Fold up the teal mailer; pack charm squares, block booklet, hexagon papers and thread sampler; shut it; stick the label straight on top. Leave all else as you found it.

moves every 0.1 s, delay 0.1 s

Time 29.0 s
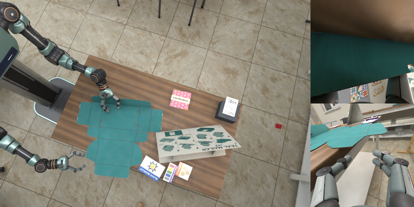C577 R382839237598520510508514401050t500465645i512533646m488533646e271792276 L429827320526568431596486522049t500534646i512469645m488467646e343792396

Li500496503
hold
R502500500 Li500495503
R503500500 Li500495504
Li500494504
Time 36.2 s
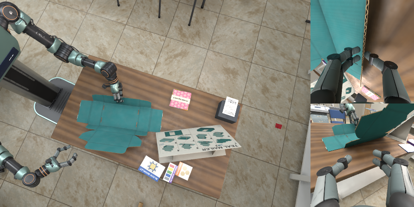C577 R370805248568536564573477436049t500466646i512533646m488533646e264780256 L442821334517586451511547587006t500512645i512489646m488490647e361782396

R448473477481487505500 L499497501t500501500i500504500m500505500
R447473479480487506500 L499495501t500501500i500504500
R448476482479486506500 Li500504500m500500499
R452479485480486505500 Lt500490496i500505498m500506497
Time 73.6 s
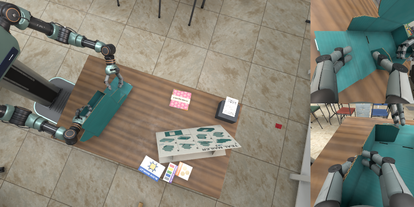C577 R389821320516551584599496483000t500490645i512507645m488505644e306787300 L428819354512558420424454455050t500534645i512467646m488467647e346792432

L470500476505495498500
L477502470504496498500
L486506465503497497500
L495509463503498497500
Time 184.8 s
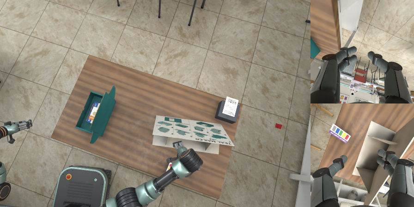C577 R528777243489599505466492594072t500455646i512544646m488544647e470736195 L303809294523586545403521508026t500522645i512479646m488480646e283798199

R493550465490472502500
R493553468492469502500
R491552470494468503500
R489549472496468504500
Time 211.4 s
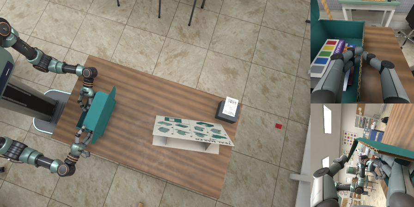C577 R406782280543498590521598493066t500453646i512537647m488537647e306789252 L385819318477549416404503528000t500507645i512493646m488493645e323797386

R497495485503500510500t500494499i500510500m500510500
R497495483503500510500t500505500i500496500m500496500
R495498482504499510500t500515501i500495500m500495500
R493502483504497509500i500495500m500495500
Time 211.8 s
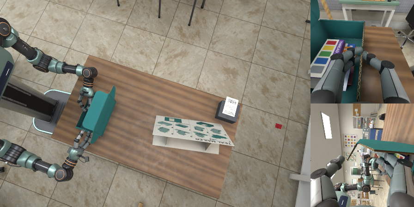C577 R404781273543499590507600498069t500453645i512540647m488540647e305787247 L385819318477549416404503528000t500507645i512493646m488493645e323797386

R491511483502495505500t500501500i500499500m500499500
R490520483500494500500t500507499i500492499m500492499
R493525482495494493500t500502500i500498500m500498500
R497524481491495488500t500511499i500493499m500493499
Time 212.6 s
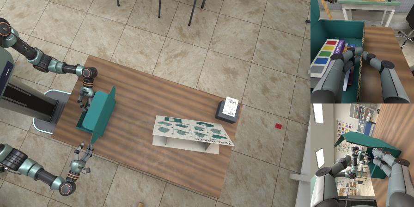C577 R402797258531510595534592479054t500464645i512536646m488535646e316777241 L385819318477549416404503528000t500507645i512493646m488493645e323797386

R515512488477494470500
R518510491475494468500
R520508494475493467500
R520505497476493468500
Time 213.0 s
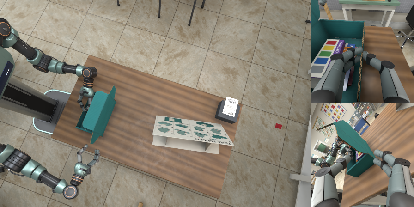C577 R409802253531528591571556458055t500463645i512536646m488535646e324770240 L385819318477549416404503528000t500507645i512493646m488493645e323797387

R520502500478493470500
R521500503479493471500
R522497507481494473500
R521494511483494475500
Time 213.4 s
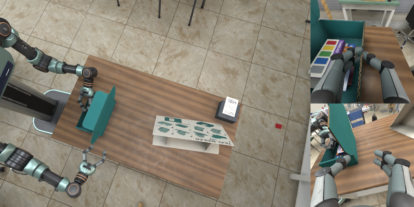C577 R418802254537541584590508456055t500463645i512536646m488535646e327769242 L385819318477549416404503528000t500507645i512493646m488493645e323797386

R515493515488496480500
R509493516494497487500
R504496510498499494500
R502498504
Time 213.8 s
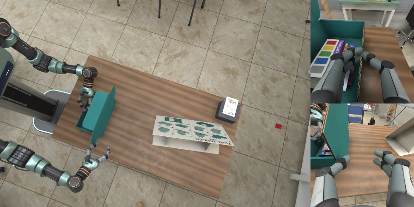C577 R423800259542542580591484461055t500463645i512536646m488535646e326772246 L385819318477549416404503528000t500507645i512493646m488493645e323797386

hold
hold
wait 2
R501501501
hold
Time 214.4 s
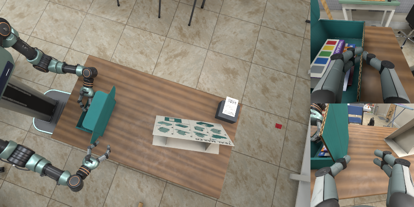C577 R423800259542542580591484461055t500463645i512536646m488535646e326772246 L385819318477549416404503528000t500507645i512493646m488493645e323797386

hold
hold
R491502505503492502500
R481504510507486504500
R476504513509489503500
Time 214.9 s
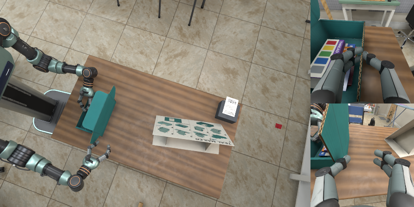C577 R420801261535540585594487467055t500463645i512536646m488535646e329769246 L385819318477549416404503528000t500507645i512493646m488493645e323797386

R474505514509495502500
R476506518509498501500
R482505522509499501500i500499500
R491503526508499501500t500496501
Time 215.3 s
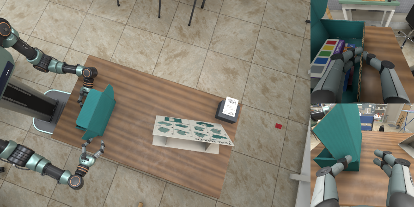C577 R410803267528529591596493473051t500467644i512536646m488535646e322777248 L385819318477549416404503528000t500507645i512493646m488493645e322797387

R498500527507499501500t500498501i500497500m500497500
R502498522505500501500t500503500i500497500
R503498517503500501500t500511498i500492499m500492499
R504498514502500501500t500522494i500484497m500484497
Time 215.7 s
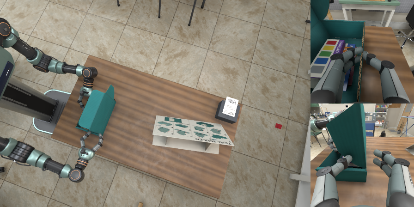C577 R409803276527522594596496473047t500469645i512534646m488533646e321780252 L385819318477549416404503528000t500507645i512493646m488493645e323797386

R505498512502500501500t500524493i500481496m500481496
R505499510502501500500t500523492i500481495m500480495
R505499509501501500500t500491504i500504502m500504502
R504499510t500490505i500505503m500505503
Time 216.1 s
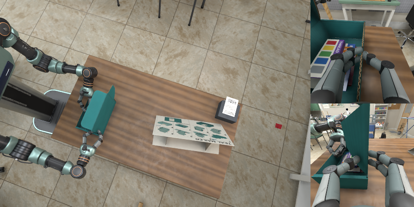C577 R411802280527519594596498473009t500490639i512517643m488517643e322780254 L385819318477549416404503528000t500507645i512493646m488493645e323797387

R505499510501500501500t500490505i500506503m500504502
R507500509501501501500t500501501i500498500m500498500
R508500508
R509500508499501501500m500498500
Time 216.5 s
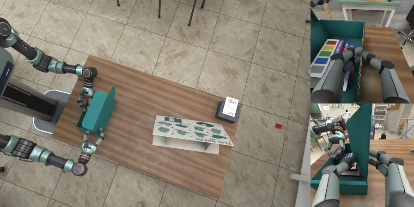C577 R413802284527518594596499472024t500481644i512522646m488521645e323780256 L385819318477549416404503528000t500506645i512493646m488493645e323797386

R507499506498501501500t500502500i500498500m500498500
R504499503499501500500t500502500
Ri500498500
Rt500503500m500499500
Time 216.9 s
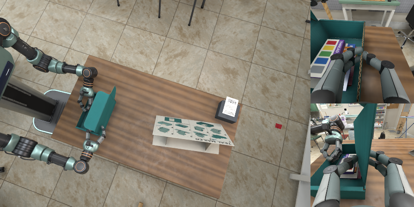C577 R415802285528520594596499471020t500482644i512520645m488519645e324779257 L385819318477549416404503528000t500506645i512493646m488493645e323797386

Rt500504499i500498500m500498500 L500500500500500500500
Rt500505499i500497500m500497500
Rt500505498i500496499m500496499
Rt500506498i500495499m500496499
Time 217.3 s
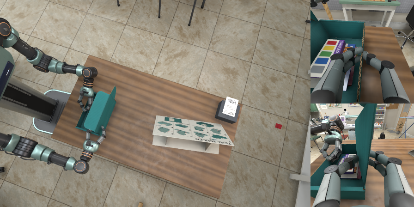C577 R415802285528520594596499471016t500484644i512518646m488517645e324780257 L386819318477548416404503528000t500507645i512493646m488493645e322797386

Rt500507498i500494499m500496499
R499499501m500496499 L499502501
R500499502498501501500t500507498i500494499m500495499 L498506502501501500500
R501498502497502502500t500507498i500493498m500494499 L497510502502501500500
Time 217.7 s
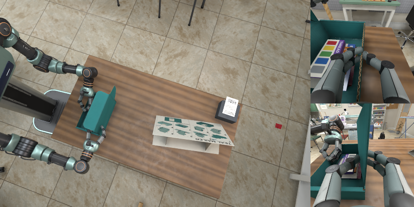C577 R415802286529520594596499471009t500488643i512515645m488515645e324780257 L386819318477548416404503528000t500507645i512493646m488493645e322797387

R501498502498502501500t500508497i500493498m500493498 L497510502
R500499502499501500500t500508497i500493498m500493498
Rt500509497i500493498m500493498
Rt500509496i500492497m500492497
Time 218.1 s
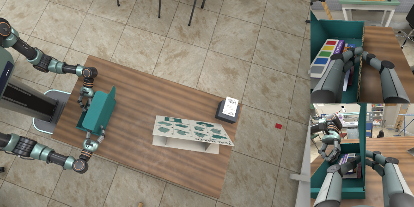C577 R416802286530523592595500469004t500491643i512512645m488512645e323781258 L386819318477549416404504529000t500506644i512493646m488493645e323797386

R501499501t500510496i500491497m500491497
Rt500511495i500490497m500490497
Rt500512494i500490496m500490496
Rt500513494i500489496m500489496
R502499501500501502500t500514493m500488495
R508499498501503511500t500515493i500488495
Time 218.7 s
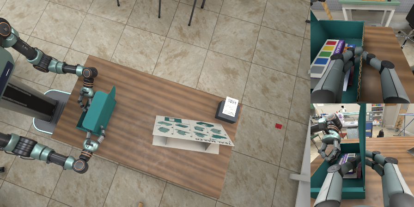C577 R416802286531523592595501468003t500491643i512512645m488511645e323781258 L386819318477549416404504529000t500506644i512493646m488493645e323797386

R512499495502504518500t500511495i500491497m500491497
R504499489502503514500t500503499i500498499m500498499
R493499484t500499500i500501500m500501500 Lt500478487i500518491m500516492
R486499479t500498500i500503500m500502500 L498507502t500493497i500506498m500505498
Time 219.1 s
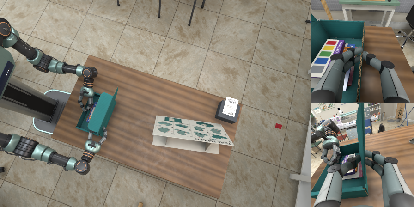C577 R417801282530526592592518465005t500490644i512511645m488512645e326778255 L386819318477548416404504529000t500506644i512493646m488493645e323797386

R486501478t500497499i500505500m500503499 L498505501t500501500i500499500m500499500
R490501478t500497499i500505500m500504499 L499503501t500502500i500498500m500498500
R491501479500499500500t500496500m500503500 L499496500t500504500i500497500m500498500
R487499483499498501500i500501500m500502500 L499481500t500504500i500496500m500496500
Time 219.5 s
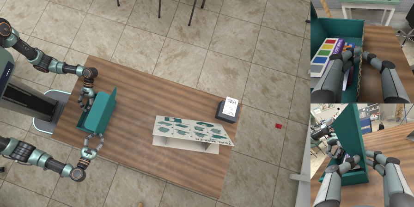C577 R413802273529526592592518465013t500485644i512516645m488516645e323778250 L386820318476550417404502529002t500509645i512490647m488490646e323797386

R480499488498496502500t500497501i500501501m500501501 L499469503t500511500i500491500m500490500
R469500497495494502500t500497501i500501501m500502501 L502469512500501499500m500492501
R461501507492493501500t500497501i500502501 L509477523499502498500t500505501i500496500m500496501
R458504521489493499500 L521484536499503495500t500504501i500496500m500496501
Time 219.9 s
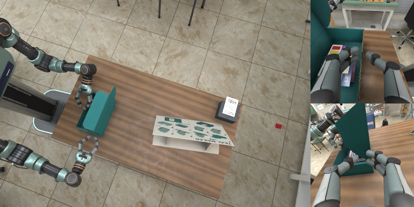C577 R401803270522533592594518471018t500482645i512517646m488518646e314782248 L387808322476550417405504530020t500519645i512482647m488482647e326797390

R462505533487495497500 L532489545499504493500t500505501i500495500m500495500
R468506541489497496500i500501501 L541491545498504491500t500506500i500494500m500494500
R474506546491499495500 L546491541498504490500t500503500i500497500m500497500
R479507551493501494500 L550490535499503488500t500505500i500495500m500495500
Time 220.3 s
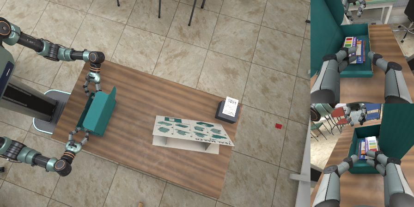C577 R387806286520547586596509473020t500481645i512519647m488518646e300792256 L404804340477551417408516535029t500524646i512478647m488478647e341791405

R483508555496502494500 L553488531499502486500
R491509550500501496500 L550488525499501486500t500506500i500494500m500494500
R496513542502500498500t500504501i500494500m500496501 L548488521500501486500t500503500i500497500m500497500
R499519525 L547488515500501485500t500505500i500494500m500494500
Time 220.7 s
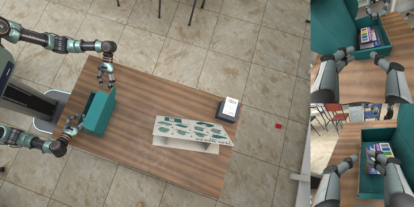C577 R383810307525548584596502470020t500481645i512518647m488518646e293798277 L426800352485553417414534538039t500529646i512473647m488473647e357780409

R499522511501499500500t500504500m500496500 L548487508501501484500i500496500m500496500
R499518502t500506500i500494500m500494500 L544488495501503483500t500508500i500492500m500492500
R498513500t500506500i500494500m500494500 L538489482502504483500
R498506499i500494500 L523495468502504487500
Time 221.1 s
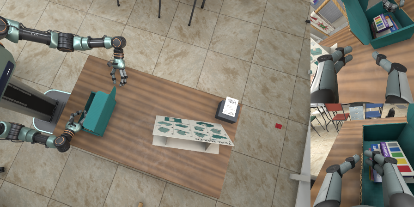C577 R383818310524547585596503471007t500487646i512511647m488512647e292798280 L446795351494556417426553541052t500535646i512466647m488466647e369767403

Rt500506500i500494500m500494500 L510499462501503491500
Rt500506500i500495500m500494500 L500501467500502495500
Rt500507497i500493497m500494498 L497501477
Rt500518489i500484491m500486492 L497501489
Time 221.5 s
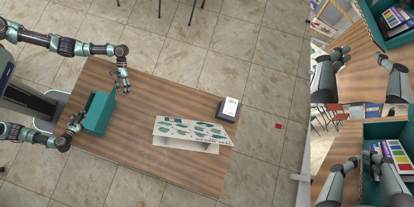C577 R383819310524547585596502471000t500492646i512508648m488508648e292798280 L448795337496557418432559544056t500537646i512464647m488464647e371765394

Rt500528480i500476485m500477486 L497500497
Rt500530479i500475485m500477486
Rm500476487
hold
hold
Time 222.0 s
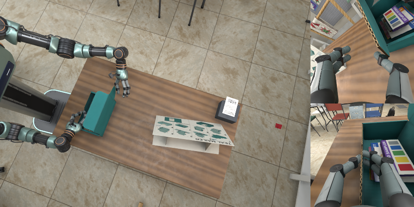C577 R383819310524548585596503471000t500493645i512507646m488507646e292798280 L448796336496557418432559544056t500537646i512464647m488464647e371766394

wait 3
R499498499
hold
hold
R498500500 L497499501499501501500
R498504500 L489501504497504509500
R499509500 L479503508494505517500
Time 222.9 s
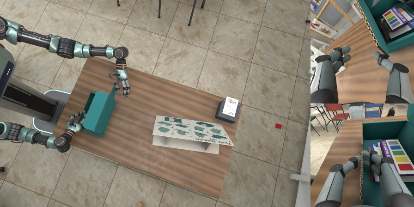C577 R383819310524547585596502471000t500493645i512506646m488507646e291798280 L446796337491555417430556545056t500537646i512464647m488464647e372764394

R499508500 L474506509493500522500
L473509508494494524500
L473510501496492525500
R499508500 L475508492497492523500t500501500i500501500m500501500
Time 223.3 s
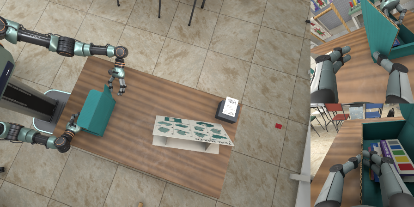C577 R383819310525547585596502471000t500493644i512506646m488506646e292798279 L435799340480543412413533536053t500534645i512464647m488464647e368769398

L480506485499492520500t500502500
L485503482499494516500t500499500i500504500m500504500
L491500483500496512500t500495499i500505499m500505499
L494500486500497508500t500487497i500510498m500510498
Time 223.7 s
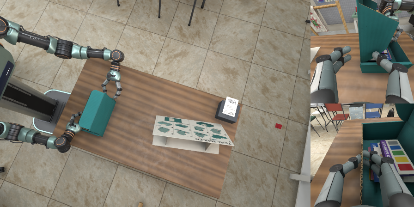C577 R383819310525547585596502471000t500493644i512506646m488506646e292798279 L429801334478537410405511528048t500532645i512467647m488467647e363775396

L496500488501497506500t500478494i500517496m500517496
L496500489500498506500t500476492i500519495m500519495
L498500489500499504500t500479493i500517496m500517496
L498500489499500502500t500509505i500495503m500495503
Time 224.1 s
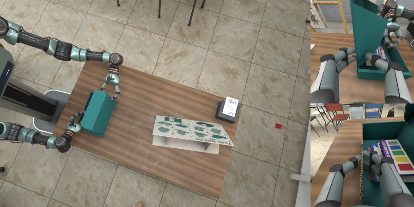C577 R383819310525547585596502471000t500493644i512506646m488506646e292798279 L428801330477535409403504526011t500510639i512483643m488482643e362776394

L498499489499500501500t500510506i500494503m500495503
L499499489499500501500t500506504i500498502m500500501
L501499488499500501500t500498499i500503499m500503499
L502500487t500497500i500503500m500503500
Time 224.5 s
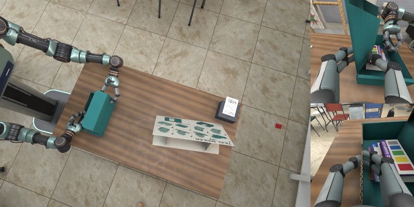C577 R383819310525547585596502471000t500493644i512506646m488506646e292798279 L427801326476533409403502526021t500517644i512479646m488480645e363775391

L503500487i500502500m500502500
L503500489499500500500
L502499493t500498500i500502500m500502500
L501500497499500500500
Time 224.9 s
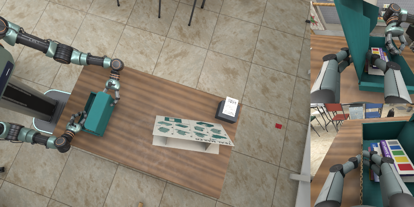C577 R383819310525547585596502471000t500493644i512506646m488506646e292798279 L428801321476532408403502526018t500516644i512481646m488482645e364773389

Lt500497500i500502500m500502500
hold
Lt500497500i500502500m500502500
Lt500496499i500503500m500503500
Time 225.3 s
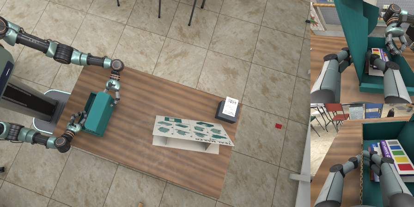C577 R383819310525547585596502471000t500493644i512506646m488506646e292798279 L428801321476532408403502526015t500515644i512483646m488484645e365773389

R500500500500500500500 Lt500495498i500504499m500504499
Lt500494498i500505499m500504499
Lt500493498i500505499m500504499
Lt500493498i500505499m500504499
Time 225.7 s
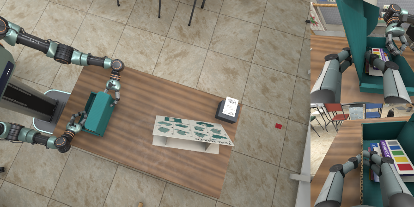C577 R384819310525546585596502471000t500493644i512506646m488506646e292798279 L429801321476532408403502526009t500512644i512485645m488487645e365773389

Lt500493498i500506499m500505499
Lt500493497i500506498m500506498
R498503500 Lt500492497i500507498m500506498
R498508501499499501500 Lt500491496i500508497m500507498
R498510501 L498498501t500490496
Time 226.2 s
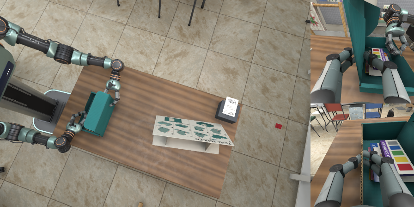C577 R384819310525546585596501471000t500493644i512507646m488506646e292798279 L429801321476532408403502526005t500510644i512487645m488488645e365773389

Lt500489496i500509497m500508498
R498510501499500502500 L500499500t500488495i500510497m500509497
Lt500487494i500511496m500511496
R500500500500500500500 Lt500486493i500512495m500512495
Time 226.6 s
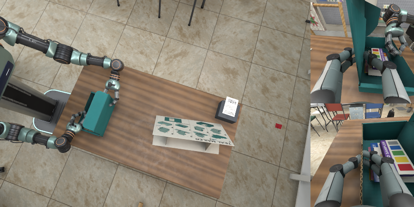C577 R384819310525546585596501471000t500493644i512507646m488506646e292798279 L428801321476532408403502526004t500509644i512488646m488488645e365773389

hold
Lt500484492i500513495m500513495
hold
Lt500483491i500514494m500514494
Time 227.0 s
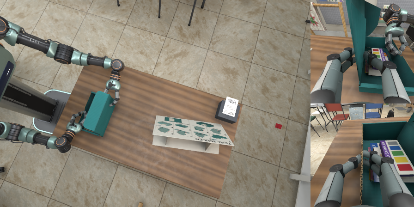C577 R384819310525546585596501471000t500493644i512507646m488506646e292798279 L429801321476532408403502526004t500509644i512488646m488489645e364773389

R499499500
Lt500481490i500516493m500515493
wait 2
R499500500t500528482i500476487m500478488 L499499502
R498505500500500501500t500514493i500488495m500489495 L500499510t500491496i500508497m500508497
R496509501t500499500i500499500m500500501 L501499519t500501500i500499500m500500501
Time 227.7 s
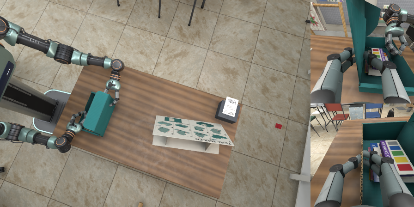C577 R384819310525546585596501471000t500493644i512507646m488506646e292798279 L429801322476532408403502526004t500509644i512488646m488489645e364773390

R496508500499500502500t500498500i500501500m500501500 L503499524499499500500t500501500i500498500m500498500
R497504500t500497500i500503500m500502500 L505499525t500502499i500497500m500496500
R499496500t500496500i500503499m500502499 L506500524t500503500i500496500m500495500
R499491500t500491500i500510499m500509499 L506500523500500498500t500509499i500492500m500491500
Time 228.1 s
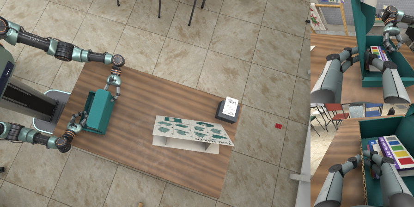C577 R383821310524547585596503471002t500490645i512509647m488510647e292798280 L430801331477531408403502525010t500513645i512486646m488487646e366772395

R499479500t500491501i500509500m500510499 L502503521500504494500t500511500
R499468498 L497506519500508487500t500507500i500497500m500496500
R496466491502500499500m500504501 L492510516499514477500t500505501i500497501m500496501
R493469481504500498500t500495500i500505500m500504500 L489512512497520469500t500503501i500497501m500496501
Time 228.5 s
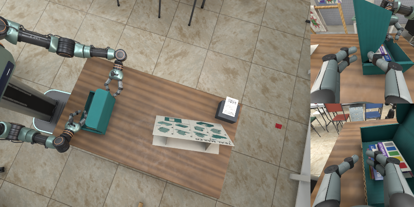C577 R383811310524547585596503471019t500481645i512518646m488519646e293798278 L431804340474534410407516533026t500522645i512479646m488480646e368769398

R492467468507501499500t500496500i500504500 L487510507496523465500
R493463458510502501500t500496500i500504500m500503500 L487509504495524464500t500502500i500497500m500497500
R498458455511505504500t500493500i500507500m500507500 L487508503494524465500
R504455458512507507500t500495500i500505500m500504500 L488506501493524465500t500501500i500498500
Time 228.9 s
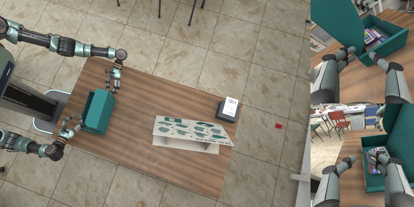C577 R381796296526538589595506469027t500477645i512522646m488522646e290795257 L426809343464544417441558556032t500525645i512476647m488476646e369769397

R513452463512510510500t500490500i500511500m500510500 L487507498492523467500m500499500
R521452469512512512500t500496500i500504500m500504500 L487507495492520472500
R529452477512514513500t500490500i500510500m500511500 L491504496495513483500
R534455485512515514500t500496500i500503500m500504500 L496501498498505493500
